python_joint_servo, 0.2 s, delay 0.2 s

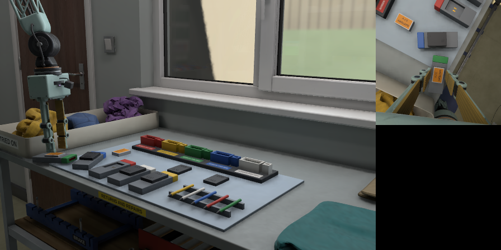R joints 57 23 136 -9 18 21, 309 -454 71, 0 -9 -100, -94 -35 3, 50. Torso joints 19. Base. Camera -407 -1681 439, 74 64 -22, 66 -75 0
arm.servo_j([0.988, 0.399, 2.366, -0.162, 0.309, 0.375])
arm.gripper.move(0.050)
torso.move(0.019)
base.move(0.000, 0.000, 0.000)

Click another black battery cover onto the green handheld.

arm.servo_j([1.012, 0.476, 2.159, -0.084, 0.449, 0.076])
arm.gripper.move(0.060)
